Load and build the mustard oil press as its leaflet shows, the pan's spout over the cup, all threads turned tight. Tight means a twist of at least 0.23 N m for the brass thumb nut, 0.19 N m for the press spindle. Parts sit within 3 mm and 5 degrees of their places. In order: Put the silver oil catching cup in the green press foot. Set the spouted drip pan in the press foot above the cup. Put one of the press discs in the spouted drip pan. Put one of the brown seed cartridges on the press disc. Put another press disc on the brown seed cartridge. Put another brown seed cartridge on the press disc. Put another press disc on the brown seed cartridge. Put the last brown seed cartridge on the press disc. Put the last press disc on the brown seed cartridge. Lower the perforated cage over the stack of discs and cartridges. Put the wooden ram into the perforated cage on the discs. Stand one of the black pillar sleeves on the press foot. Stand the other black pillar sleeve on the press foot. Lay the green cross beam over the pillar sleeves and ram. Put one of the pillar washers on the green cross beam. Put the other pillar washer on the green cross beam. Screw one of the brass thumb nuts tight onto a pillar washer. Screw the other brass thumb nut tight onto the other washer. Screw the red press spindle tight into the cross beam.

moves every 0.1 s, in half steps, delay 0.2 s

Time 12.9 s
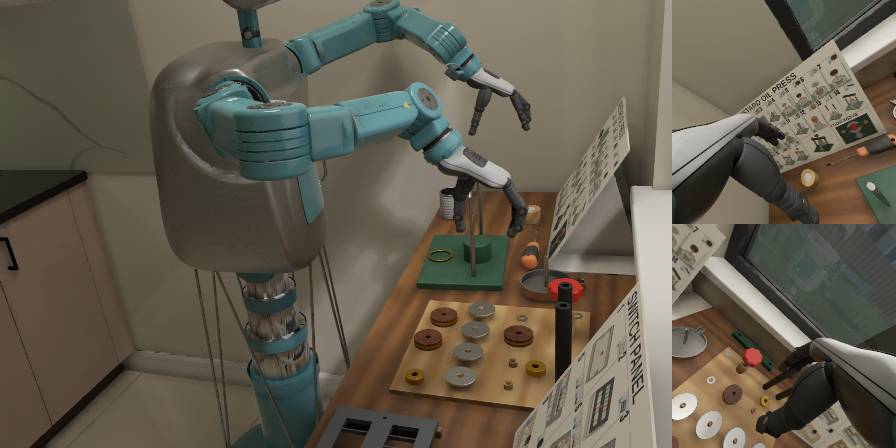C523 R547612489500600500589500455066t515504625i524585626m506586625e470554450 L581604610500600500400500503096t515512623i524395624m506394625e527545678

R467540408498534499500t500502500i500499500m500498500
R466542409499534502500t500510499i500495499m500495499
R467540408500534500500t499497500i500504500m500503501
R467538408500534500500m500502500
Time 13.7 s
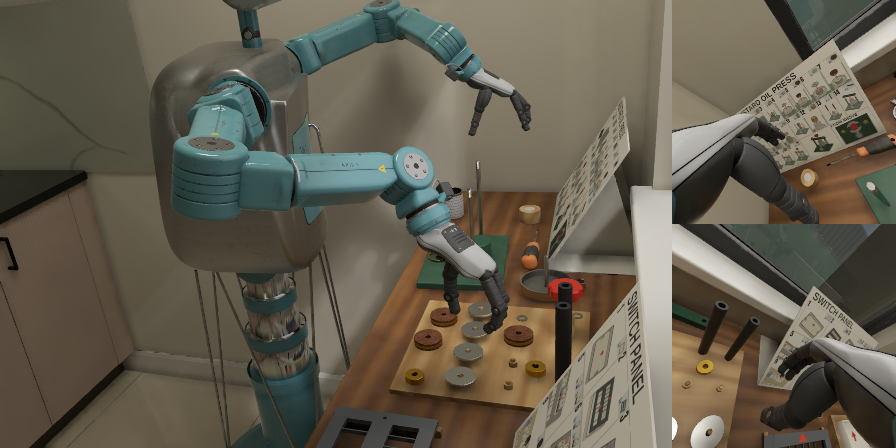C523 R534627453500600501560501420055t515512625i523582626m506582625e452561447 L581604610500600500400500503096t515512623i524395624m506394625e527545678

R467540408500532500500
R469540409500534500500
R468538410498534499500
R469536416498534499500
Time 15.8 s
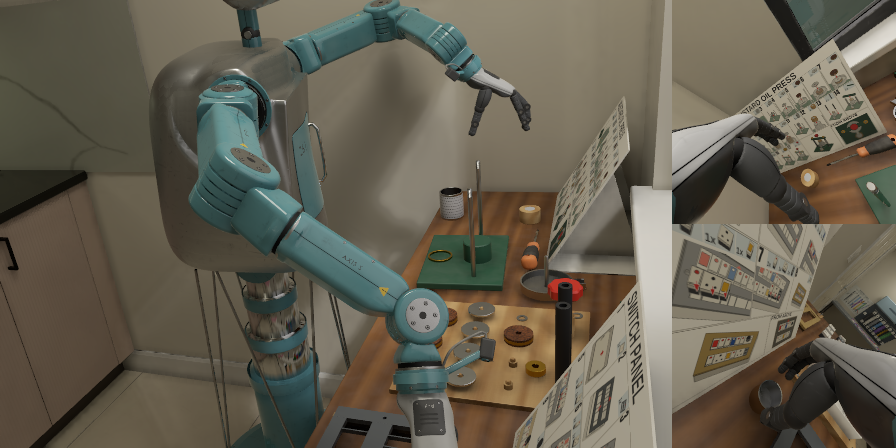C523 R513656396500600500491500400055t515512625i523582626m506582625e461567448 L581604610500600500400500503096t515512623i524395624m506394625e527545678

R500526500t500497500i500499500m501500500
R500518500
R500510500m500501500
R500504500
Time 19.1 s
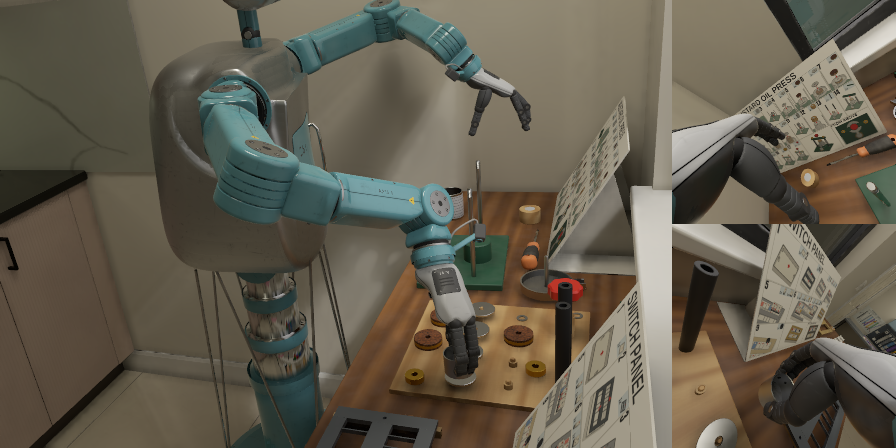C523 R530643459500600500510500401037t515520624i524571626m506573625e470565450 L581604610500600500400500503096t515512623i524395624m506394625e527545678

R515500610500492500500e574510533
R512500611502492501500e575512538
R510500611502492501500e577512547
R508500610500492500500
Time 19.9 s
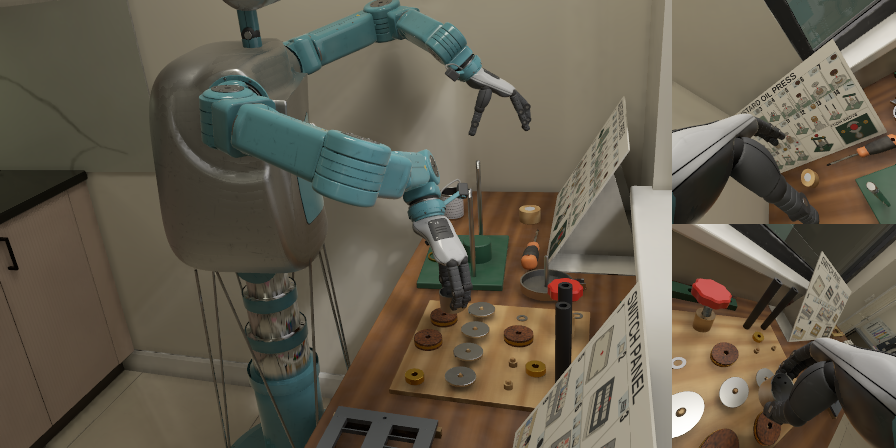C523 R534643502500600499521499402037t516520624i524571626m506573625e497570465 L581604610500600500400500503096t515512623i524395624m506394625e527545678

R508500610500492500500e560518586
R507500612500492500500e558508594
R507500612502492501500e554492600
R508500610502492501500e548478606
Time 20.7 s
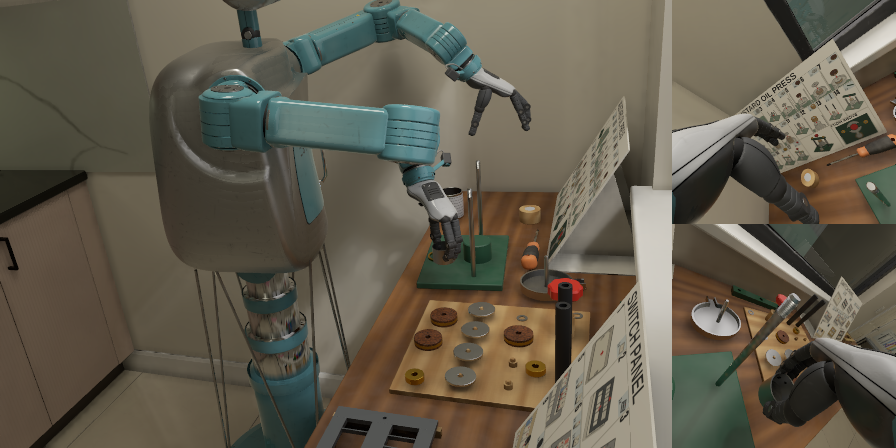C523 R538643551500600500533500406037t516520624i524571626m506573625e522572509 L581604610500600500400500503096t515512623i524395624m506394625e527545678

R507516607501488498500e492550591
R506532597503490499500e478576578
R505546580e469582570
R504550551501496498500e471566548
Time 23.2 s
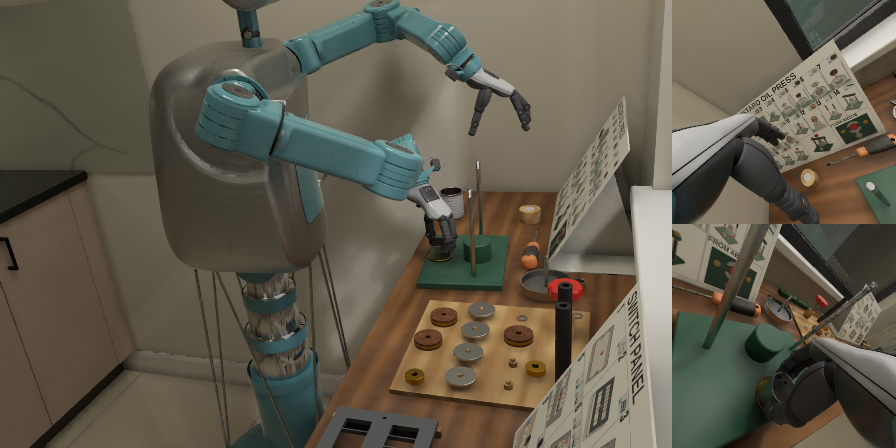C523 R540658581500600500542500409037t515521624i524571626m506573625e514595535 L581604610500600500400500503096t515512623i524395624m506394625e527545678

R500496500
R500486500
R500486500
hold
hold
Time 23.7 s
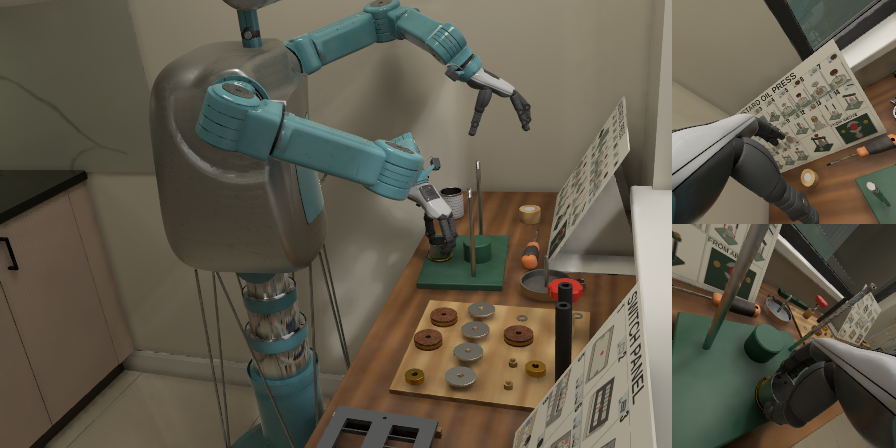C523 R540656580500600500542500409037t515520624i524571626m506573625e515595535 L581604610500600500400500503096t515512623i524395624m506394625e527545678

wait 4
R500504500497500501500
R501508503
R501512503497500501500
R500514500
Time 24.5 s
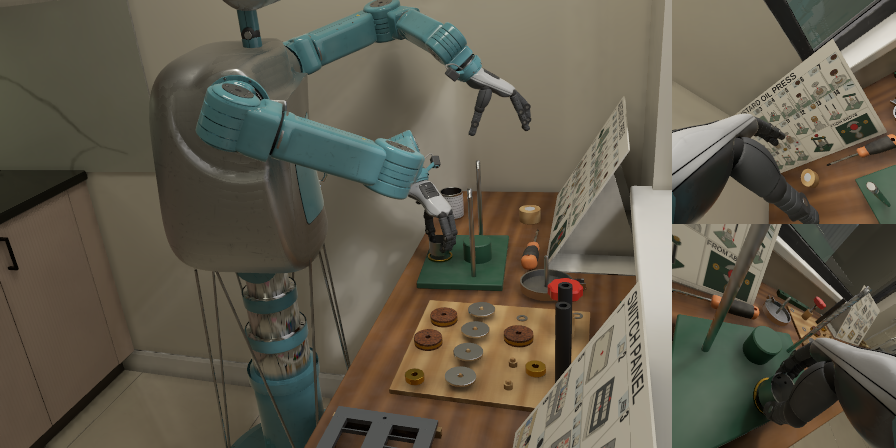C523 R540656580500600499542499409037t515520624i524571626m506573625e515595535 L581604610500600500400500503096t515512623i524395624m506394625e527545678

Re493512500
hold
R500506500
hold
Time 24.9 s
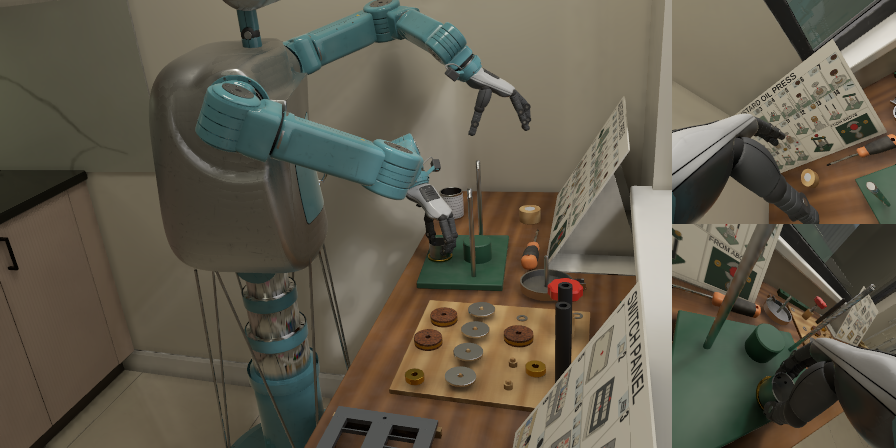C523 R540657581500600499542499409037t515521624i524572626m506573625e514596536 L581604610500600500400500503096t515512623i524395624m506394625e527545678

hold
R500496500e504492500
R500486500e510484499
Re508486498
R498492499
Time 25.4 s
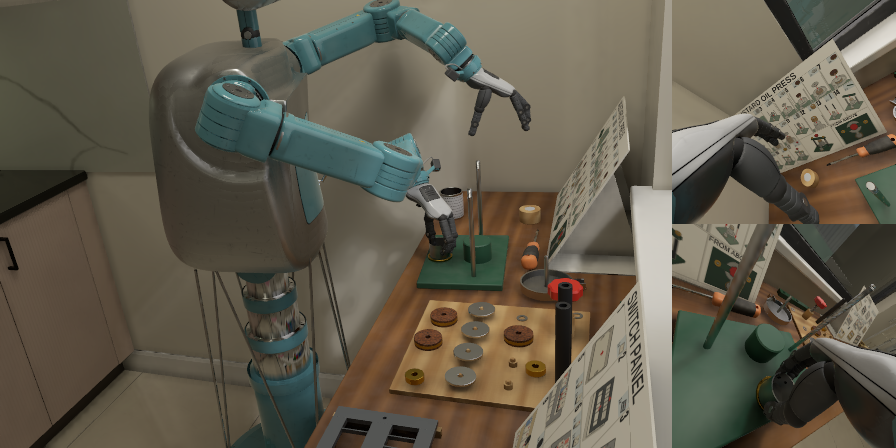C523 R540657581500600499542499409037t515520624i524571626m506573625e515595536 L581604610500600500400500503096t515512623i524395624m506394625e527545678

R498498499
hold
hold
hold
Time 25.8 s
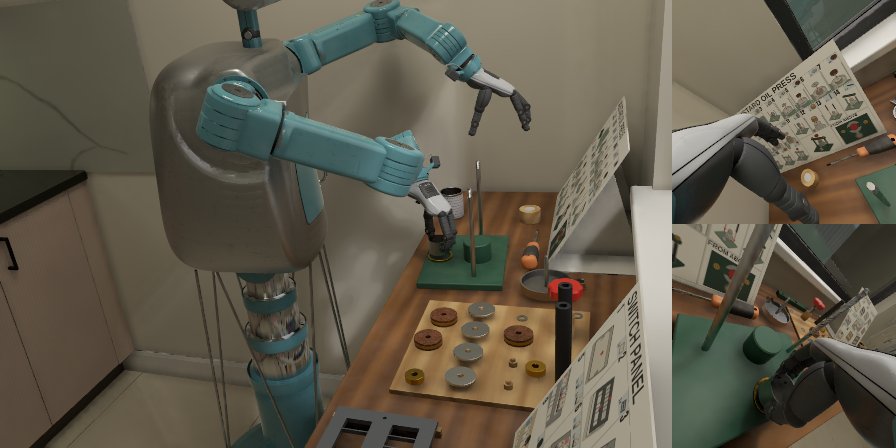C523 R540655581500600498542499409037t515520624i524571626m506573625e515594536 L581604610500600500400500503096t515512623i524395624m506394625e527545678

hold
R502504501
R502510501
R502514501
R500514500
Re493512500
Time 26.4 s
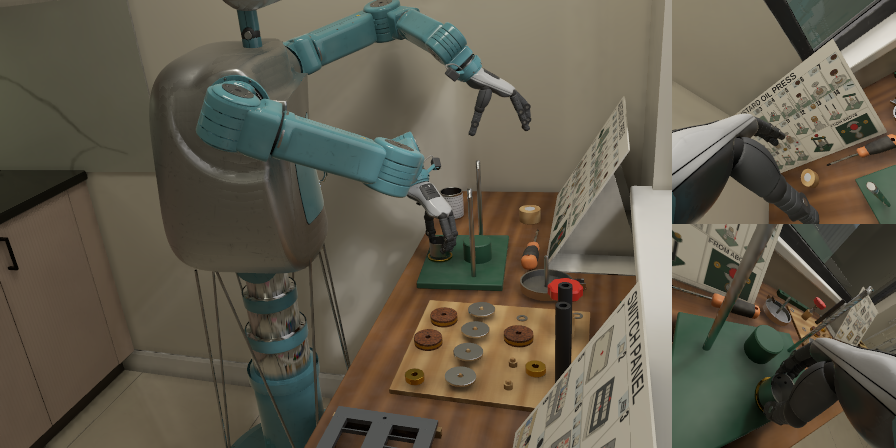C523 R540657581500600498542499409037t515520624i524571626m506573625e515595536 L581604610500600500400500503096t515512623i524395624m506394625e527545678

R500508500t502513498m500493498
hold
hold
R498496499
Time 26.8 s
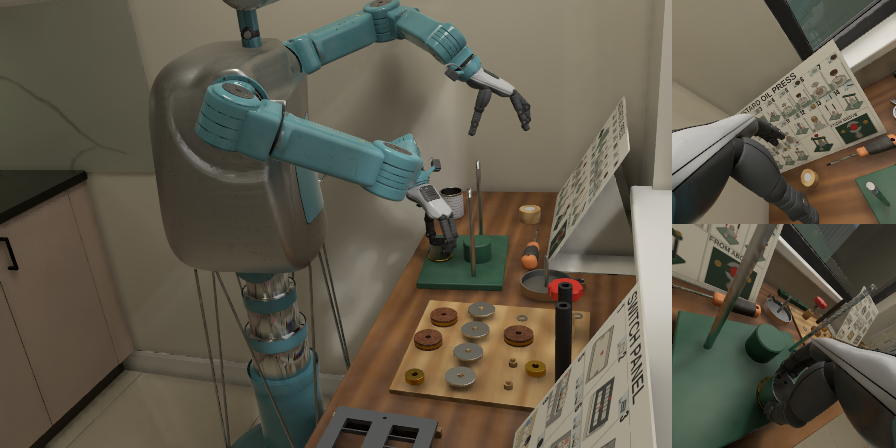C523 R540658581500600498542499409037t515521624i524571626m506573625e514596536 L581604610500600500400500503096t515512623i524395624m506394625e527545678

R498486499e508486498
R500486500
hold
hold
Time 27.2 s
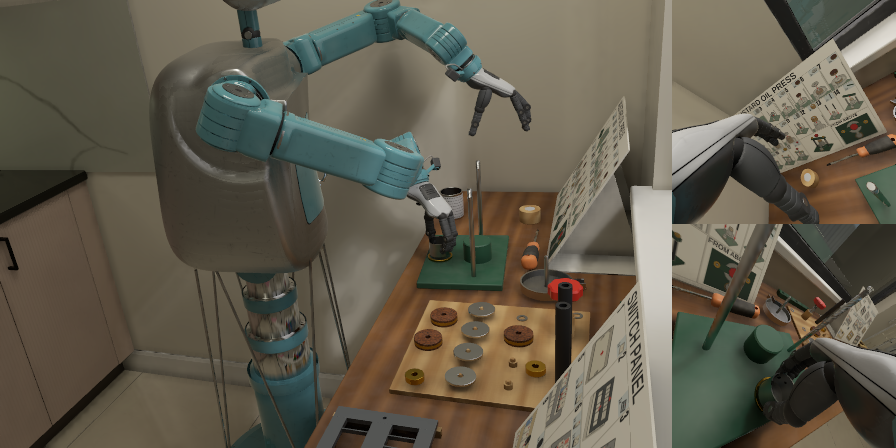C523 R540656581500600498542499409037t516520624i524571626m506572625e515594536 L581604610500600500400500503096t515512623i524395624m506394625e527545678

hold
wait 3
R500504500
R500510500
R500514500
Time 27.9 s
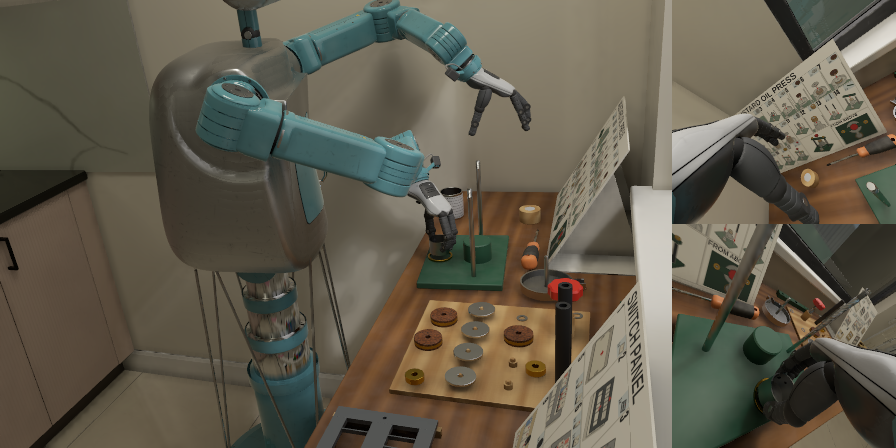C523 R540656581500600498542499409037t516520624i524571626m506572625e515594536 L581604610500600500400500503096t515512623i524395624m506394625e527545678

R498514499
Re496512500
hold
R500506500
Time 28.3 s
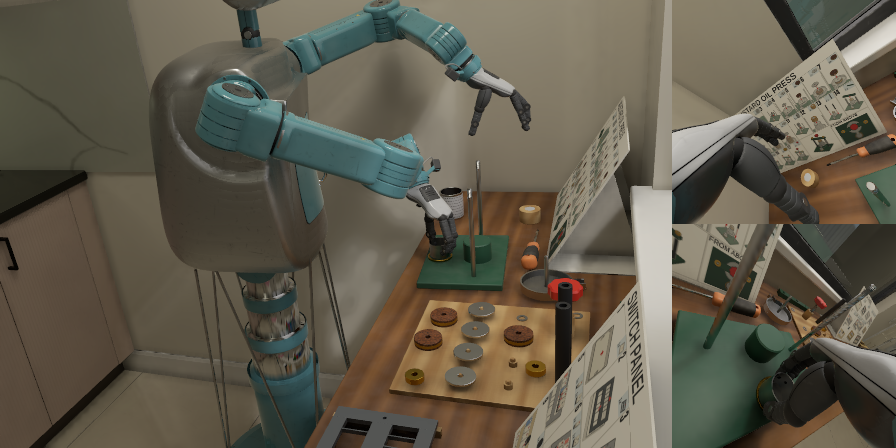C523 R540658581500600498542499409037t516520624i524571626m506572625e514595536 L581604610500600500400500503096t515512623i524395624m506394625e527545678

hold
hold
R499502497
R499498497
hold
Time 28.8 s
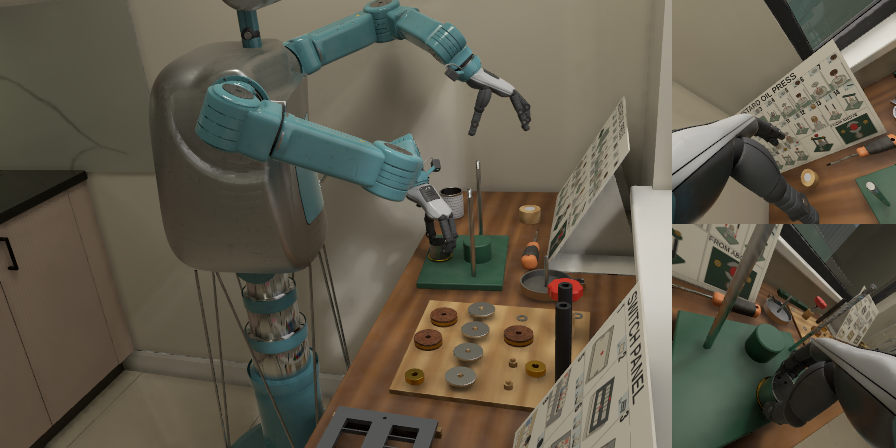C523 R540657581500600499542499409037t516520624i524571626m506572625e514596536 L581604610500600500400500503096t515512623i524395624m506394625e527545678

hold
R501502498
R501504498
R500506500
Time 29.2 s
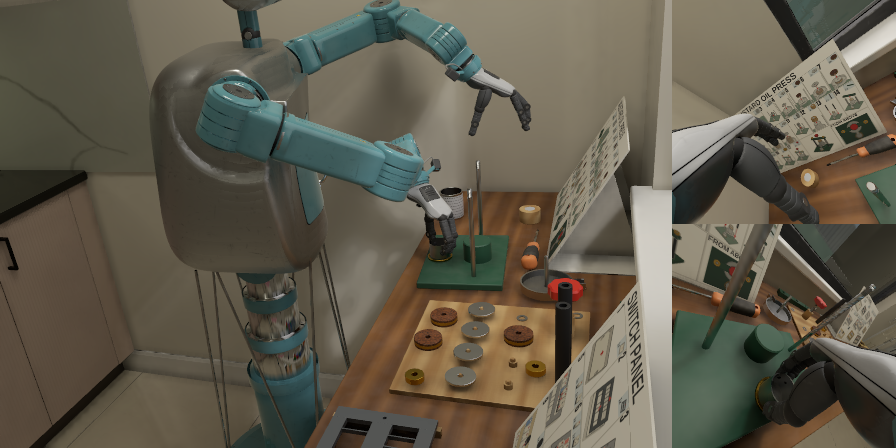C523 R540657580500600498542499409037t516520624i524571626m506572625e514596536 L581604610500600500400500503096t515512623i524395624m506394625e527545678

R500506500
R500506500
hold
hold
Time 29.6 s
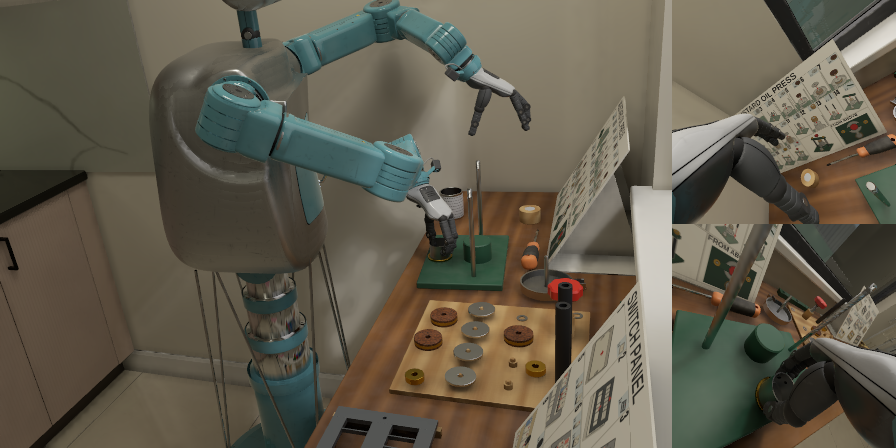C523 R540658580500600499542499409037t516520624i524571626m506573625e514596535 L581604610500600500400500503096t515512623i524395624m506394625e527545678

R498502499500488500500e498506492
R498500499500476500500e496510484
R499500497500474500500
R501500498498476499500
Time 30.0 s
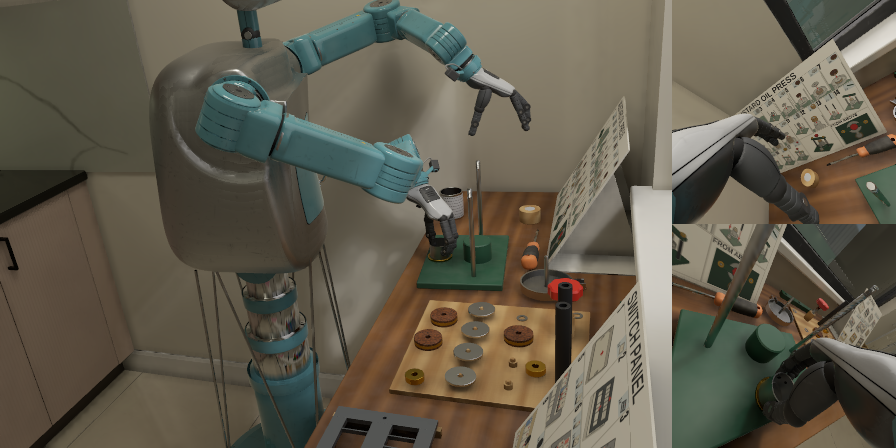C523 R540658580500600499549499413037t516520624i524571626m506572625e514597534 L581604610500600500400500503096t515512623i524395624m506394625e527545678

R501502498498484499500
R501502503e495510497
R500504500t499513498m500494498e491516499
R500504500e491514499
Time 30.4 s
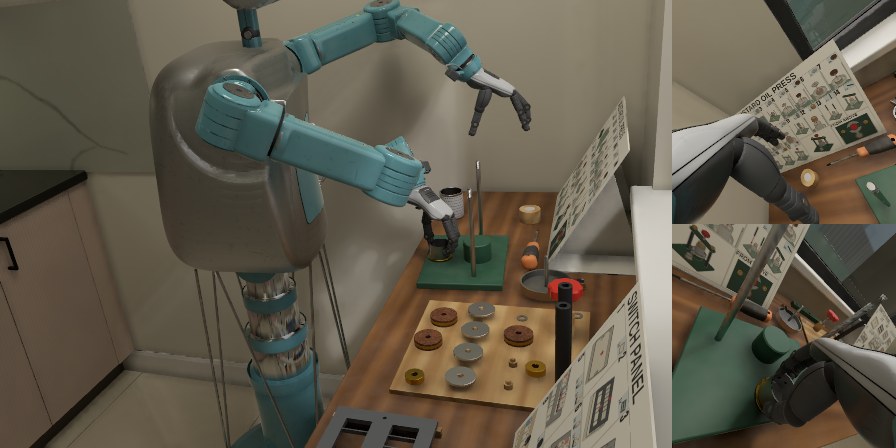C523 R540658580501600498559498419037t516520624i524571626m506572625e514597531 L581604610500600500400500503096t515512623i524395624m506394625e527545678

hold
hold
R500500500
hold
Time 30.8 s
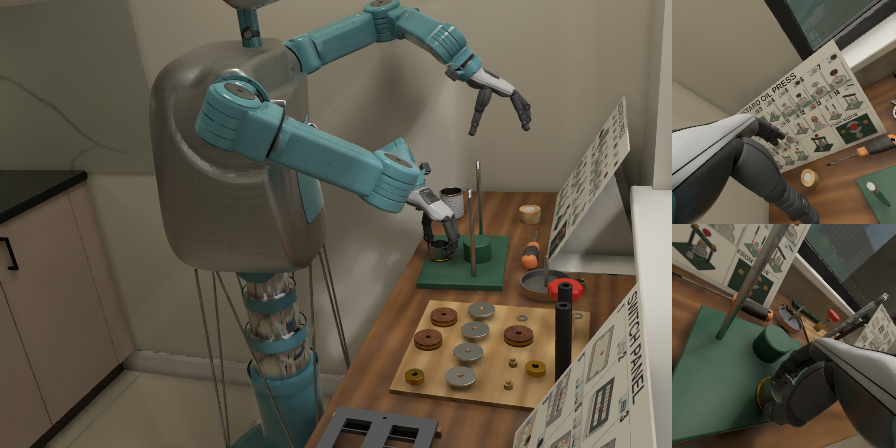C523 R540658580500600498558498419037t515520624i524571626m506572625e512600531 L581604610500600500400500503096t515512623i524395624m506394625e527545678

hold
Rt501507499i500496499m500497499
Rt501500500i500499500m500499500
Rt500499500i500501500m500501500
R500496500t500499500i500502500m500502500
R500478500t500498500i500503500m500503500e511486497
R500458500t500498500i500503500m500503500e524462496
R501444498500498500500t500492500i500510500m500508500e531442495
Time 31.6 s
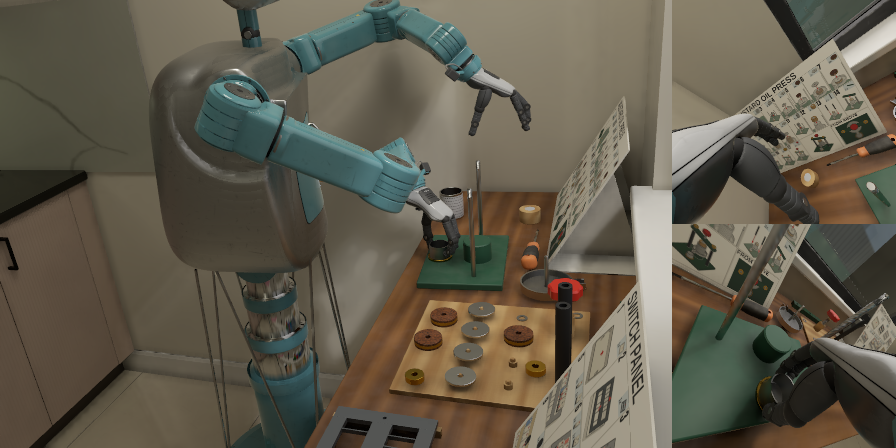C523 R540658580500600498558498419040t515518624i524572626m506574625e513600531 L581604610500600500400500503096t515512623i524395624m506394625e527545678

R508440495t500489500i500513500m500512500e530436493
R528450482501496503500t500491500m500510500e526446481
R552464468501494503500e520460468
R575476454500492500500e518454459
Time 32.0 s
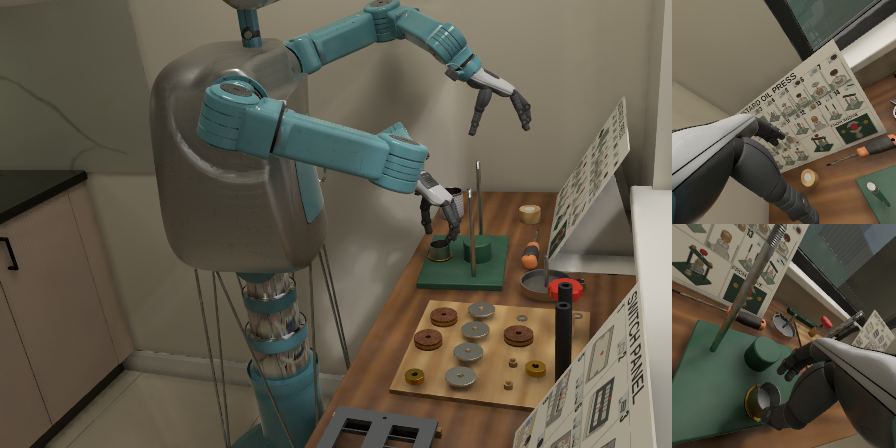C523 R541648580501600498559498419055t515512625i524581626m506581625e518589530 L581603610500600500400500503096t515512623i524395624m506394625e527545678

R589484446500492500500e515450455
R595490440500492500500e512456458
R595494440502492501500e506472459
R592494437503492499500
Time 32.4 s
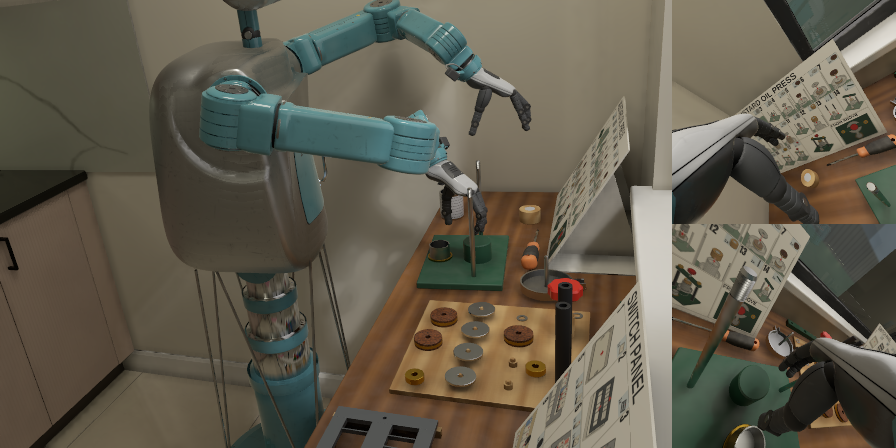C523 R557642569500600499564499423065t515507625i524587626m506587625e522578520 L581604610500600500400500503096t515512623i524395624m506394625e527545678

R590494433501490498500
R584496427501492498500
R577496420501492498500
R564498415501492498500
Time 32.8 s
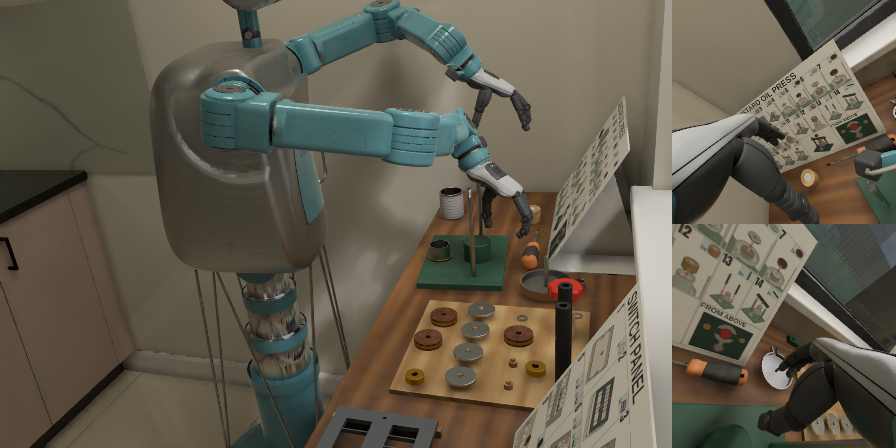C523 R576641556499600499568500427065t515507625i524587626m506587625e522575513 L581604610500600500400500503096t515512623i524395624m506394625e527545678

R549500415501492498500
R534506432
R521510454
R509508477500498500500
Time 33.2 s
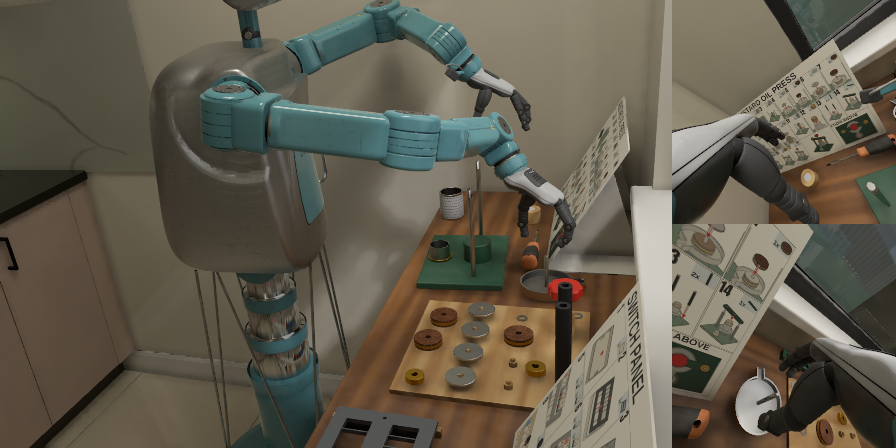C523 R588641539500600500572500431065t515507625i524587626m506587625e521574504 L581604610500600500400500503096t515512623i524395624m506394625e527545678

hold
hold
hold
hold
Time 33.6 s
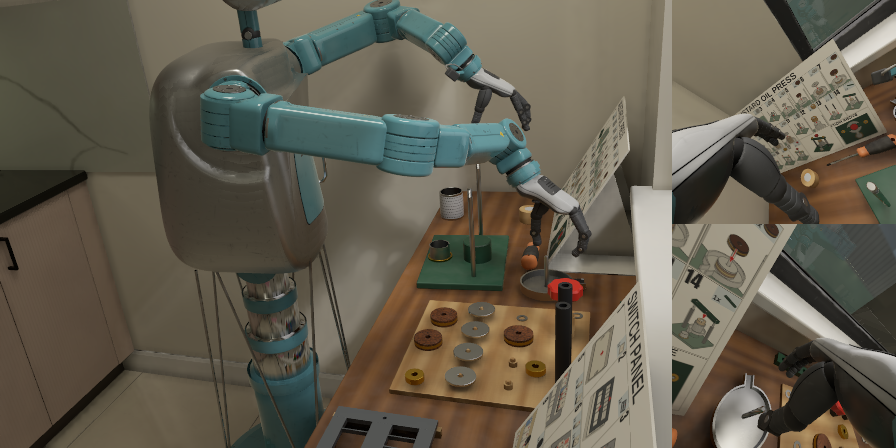C523 R590642534500600500573500432065t515507625i524587626m506587625e520575502 L581604610500600500400500503096t515512623i524395624m506394625e527545678

R502518501t500501500i500501500
R502534501t500505500i500499500m500498500
R500546500t500502500
R500546500t500502500i500500499m500499500
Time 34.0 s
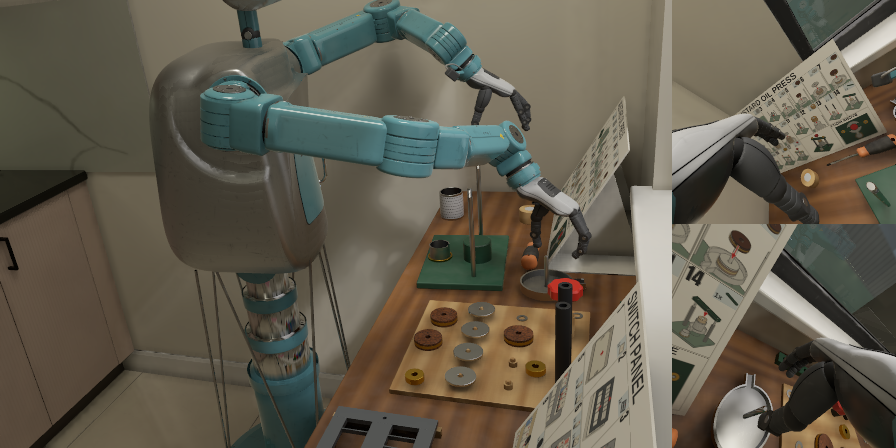C523 R590645535500600500573500432064t515508625i524587626m506587625e520577503 L581604610500600500400500503096t515512623i524395624m506394625e527545678

R500548500t500507500i500497500m500496500
R500546500t500501500i500501500m500499500e499520518
R500546500t500499500i500498500
R500542500
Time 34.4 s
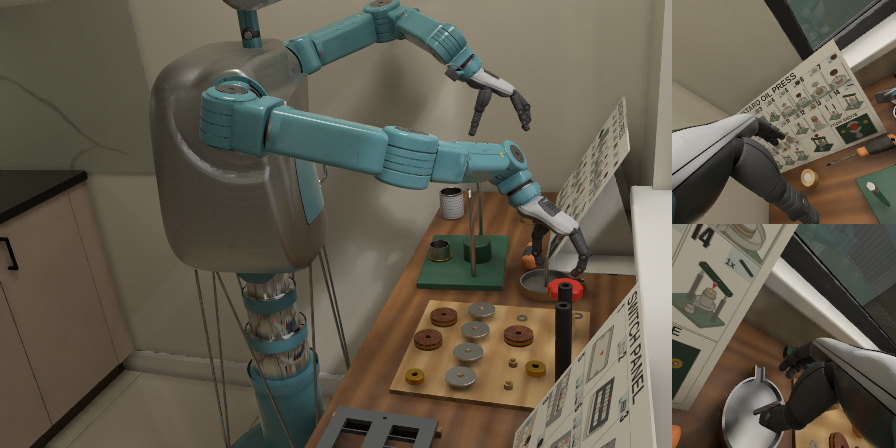C523 R590655535499600500573501432057t515513625i524585626m506584625e519582506 L581604610500600500400500503096t515512623i524395624m506394625e527545678

R499534502
R500524500
hold
R500504500
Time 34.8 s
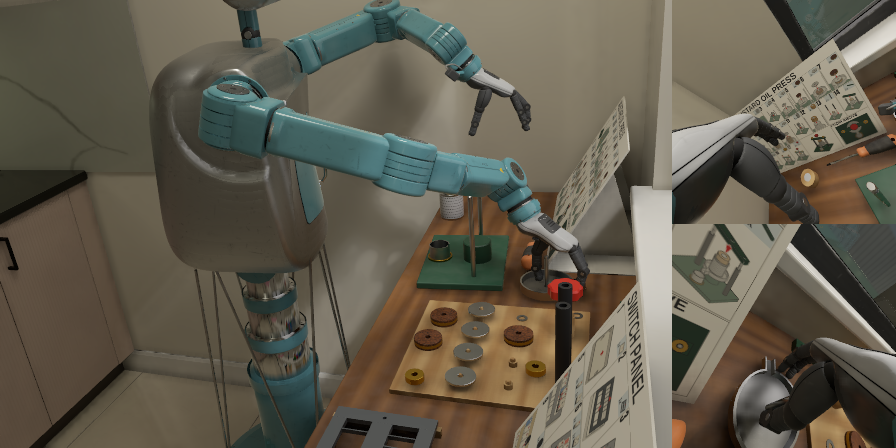C523 R590662535500600500573500431060t515510625i524584625m506584625e519586509 L581604610500600500400500503096t515512623i524395624m506394625e527545678

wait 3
Rt500505500i500494500m500495500
Rt500510500i500489500m500489500
Rt500511500i500488500m500488500
Rt500501500i500501500m500500499
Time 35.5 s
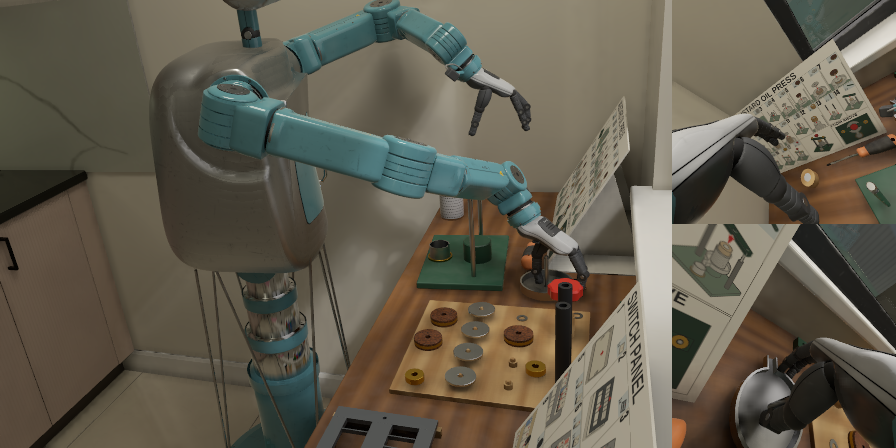C523 R590663535500600500573500432053t515513625i524580625m506581625e519586509 L581604610500600500400500503096t515512623i524395624m506394625e527545678

Rt501507499i499500500m500500499
Rt501515497i499498499m500497498
Rt501515498i499494499m500494499
Rt501517497i499490498m500490498
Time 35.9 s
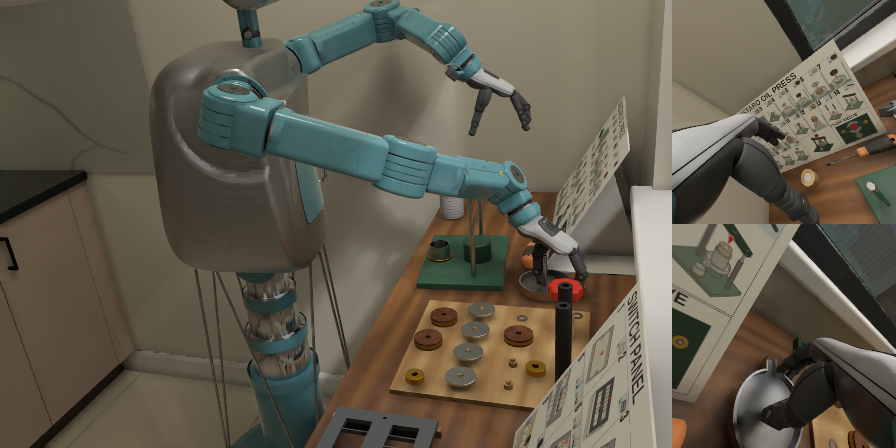C523 R590663535500600500573500432049t515516624i524579625m506580625e519586509 L581604610500600500400500503096t515512623i524395624m506394625e527545678

Rm500489499
R500498500m500489498
R500490500t500516497m500490498
R500480500500496500500
R500472500500486500500t500516497i500492499m500490498
